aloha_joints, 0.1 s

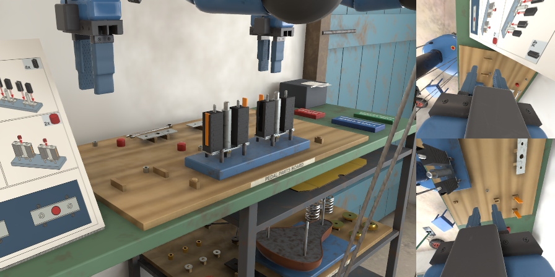R joints -6 13 91 0 -104 -84, 514 -167 176, 0 0 -100, 100 0 0, 28. L joints 17 5 106 0 -111 72, 443 328 201, 1 0 -100, 100 0 1, 38. Torso joints 817. Base. Camera -136 627 311, 70 -64 -30, -67 -74 1
[0.305, 0.089, 1.855, 0.007, -1.940, 1.265, 0.40, -0.111, 0.233, 1.586, 0.003, -1.818, -1.458, 0.30, 0.817, 0.000, 0.000, 0.000]

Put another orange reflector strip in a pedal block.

[0.304, 0.090, 1.854, 0.006, -1.940, 1.265, 0.40, 0.011, 0.280, 1.508, -0.005, -1.785, -1.588, 0.30, 0.817, 0.000, 0.000, 0.000]
